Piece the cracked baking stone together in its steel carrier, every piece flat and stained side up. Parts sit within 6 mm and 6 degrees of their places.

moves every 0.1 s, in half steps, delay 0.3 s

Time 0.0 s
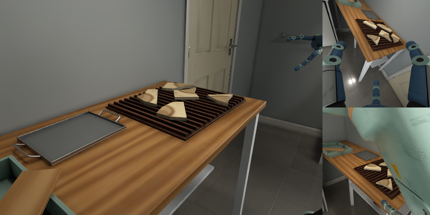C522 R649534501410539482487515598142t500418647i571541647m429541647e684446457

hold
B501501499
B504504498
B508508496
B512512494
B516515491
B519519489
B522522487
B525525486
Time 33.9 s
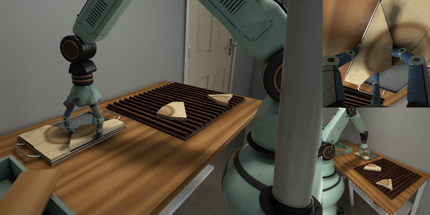C522 R439578412497600499422498562080t500446646i541522646m462521646e504460395

Rt500497500i502501500m498501500
hold
hold
Rt500502500
Rt500504500
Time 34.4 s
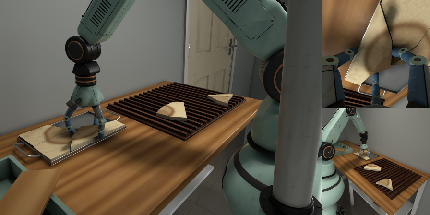C522 R440579412494600499422496563085t500443646i542523646m460522646e505459395

R500492500i502500501
R503472502
R516456508502494504500t500491500i512507500m486508500
R534448514508484514500t500485500i516510500m481512500
R550446521514472520500i513509499
R568452527518464520500
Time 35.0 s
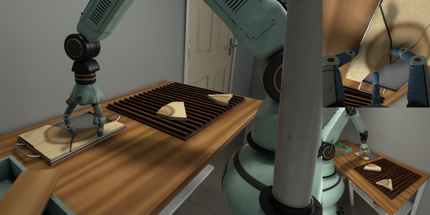C522 R441573413494600500421495561088t500445646i546525647m457524647e509455394

R581462536522460518500m497502500
R591468539524460515500i501501500
R594476541522464506500
R599482545521468496500
R600488547518470490500
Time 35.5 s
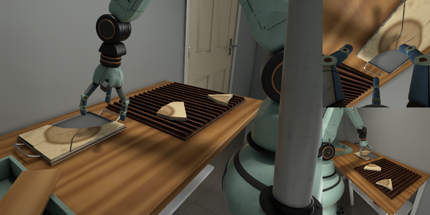C522 R460562421473596511409471529120t500432646i559533646m441534647e533440391

R602492548515470488500
R602496548512470484500
R602500548510472480500
R592504545505478480500
R581506540502484482500
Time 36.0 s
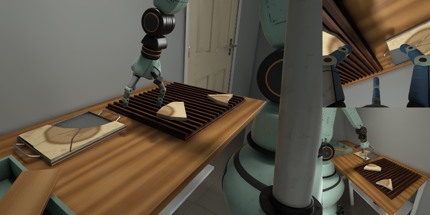C522 R488558434475595518403476496121t500432646i559534647m441534647e549434387

R567508532501492487500
R547506522501498491500
R527504514499500494500
R510502506
hold
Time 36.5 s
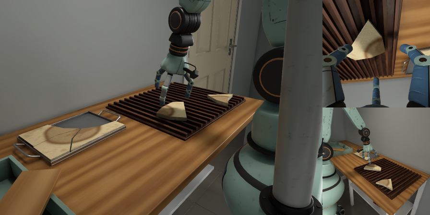C522 R509560443485597518402488482121t500432646i559534647m441534647e553433388

hold
hold
R493514507494500494500
R489530514486500489500
R488542516478502482500
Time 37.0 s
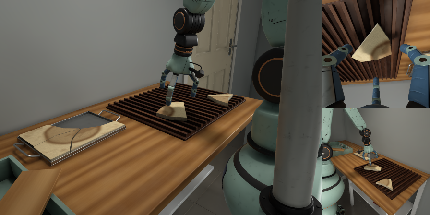C522 R510560444486597517402489483121t500432646i559534647m441534647e553434388

R489546514475502480500
R493548507482502487500
R498544503494500494500
R500536500
R500528500t500507500i494497500m505497500
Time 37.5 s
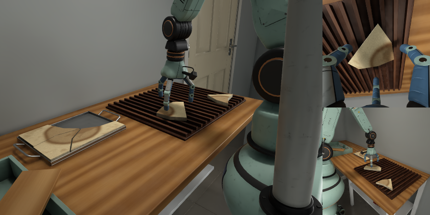C522 R508570447499600501401499485121t500432646i559534647m441534647e540441404

R500516500t500513500i489494500m510494500
Ri489494500m510494500
Rt500507500i495498500m509495500
Rt500493500i499499500m501500500
Rt500508501i480488499m519489499
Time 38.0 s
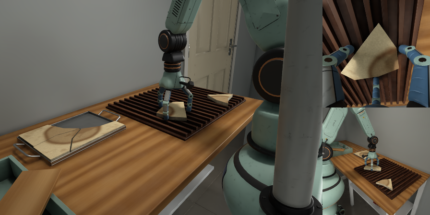C522 R508577447501600500401501484104t500441646i552530647m447530647e537444408

Rt500525498i462478492m538478492
Rt500538493i450472482m550472482
Rt500538493
Rt500537494i453474483m547474483
Rt500534495i455476485m544475485
Rt500530496i459478488m541476488
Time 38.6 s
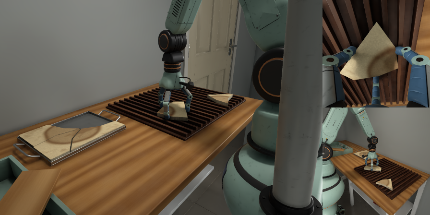C522 R508577447501600500401501484097t500442647i549527647m452528647e537444408

Rt500527497i462479490m538478490
Rt500526498i464480491m536479491
Rt500525498i465481492m535480492
R498490499t500524498i466481492m534480492
R492472498i466482493
R477456495504496505500m533481493
R458452493512490512500t500524498
R438456486520480517500
R422466482528468524500
R409476479528462524500
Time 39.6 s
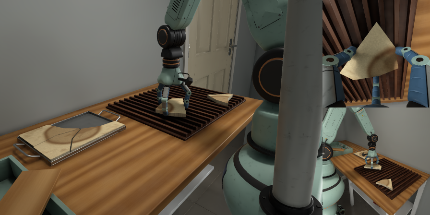C522 R504571446498600503402498482097t500441647i549527647m451527647e540440402

R398486479522460518500
R389494479514460511500
R386500479510462504500
R386504479505462496500
R386508479501460491500
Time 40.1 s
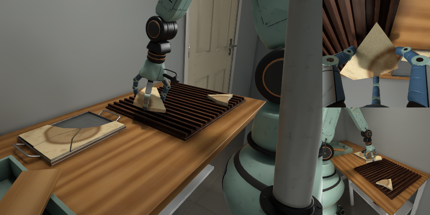C522 R479564442476595519414488451097t500441647i549527647m451527647e537439396

R391514482496460483500
R403518485491462473500
R418522487489464468500
R434526490488472469500
R453528492490482478500
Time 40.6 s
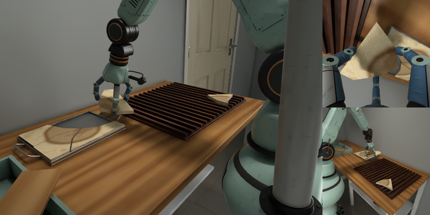C522 R449567436480597511436496423097t500441647i549527647m451527647e517451400

R474526496495492490500
R488520500
R496508500500500500500
hold
R500496500502500501500
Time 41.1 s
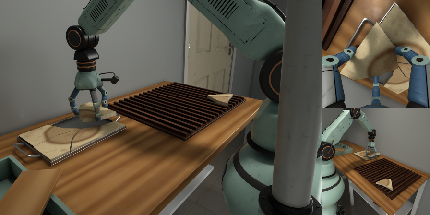C522 R436574434501600500452500412097t500441647i548527647m451527647e502466404

hold
hold
R498504499
R498510496
R498512496
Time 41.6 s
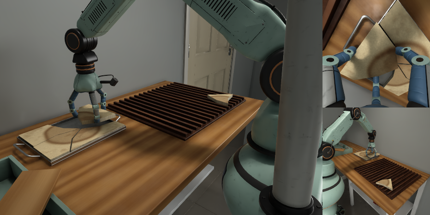C522 R436575434500600501452501412097t500441647i548527647m451527647e502466404

R499512497
R501508498
R499504497
R499502494
R495502492
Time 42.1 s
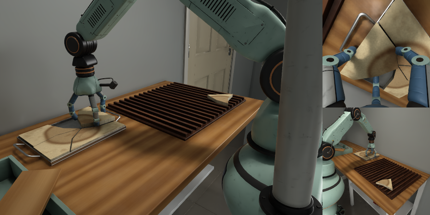C522 R435578433500600501452501412097t500441647i548527647m451527647e501467404

R496502495500500500500
R498504499498500499500
R499504502496500495500
R499506502494500494500
hold
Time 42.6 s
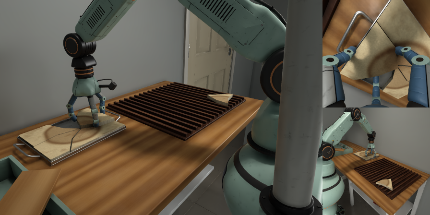C522 R435578432501600499452500412097t500441647i549527646m452527647e500468404

R500504500t500518499i474486496m525485496
R500502500t500506500i491495500m509495500
Rt500499500i501500500m499501500
Rt500498500i503501500m498502500
hold
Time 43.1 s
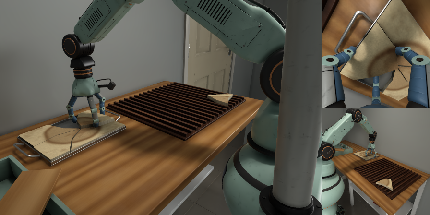C522 R435579432504600495453498412098t500441647i549527646m451527647e499471406

hold
hold
Ri502501500
Ri502502501
Ri503502501
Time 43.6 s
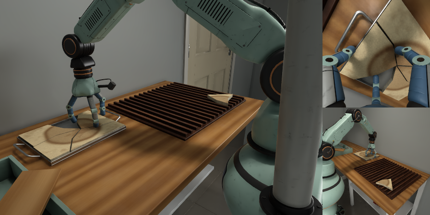C522 R435579432504600496452498412102t500439647i550527647m449529647e499470406

hold
R502500501
R508484502
R517464506502504501500t500507500i498500500m504498500
R537452513506516509500i496499500
R554452519510528518500i497499499m504498500
R570458524511542523500i497498500m504498500
R579466528510550522500t500501500i496498500
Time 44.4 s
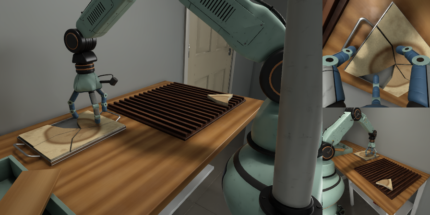C522 R440571435499600499445499416096t500444647i550529647m452527647e504464405

R589470531508552521500t500501500i496498500
R595476533506552520500t500502500
R600480536507548519500t500499500i499500500m502500500
R604482538507544516500t500506500i492495499m510495499
R606486537504542512500t500502500i499500500m501500500
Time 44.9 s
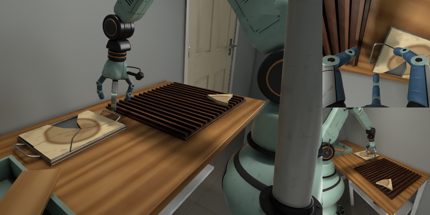C522 R461563442481598511416490446090t500446647i545526647m455526647e527445400

R610488539502542508500t500507499i492495499m507496499
R610490542500540504500t500499500i503502500m495502500
R610492542497540501500m496502500
R612494543498538499500
R610496542498536499500
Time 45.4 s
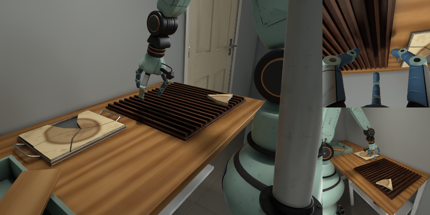C522 R490559453477595523403481483078t500451646i540523646m461523646e544437395

R612498543498536499500
R615498542498538499500
R615500542498538499500
R610502542499534497500
R612504543500530496500
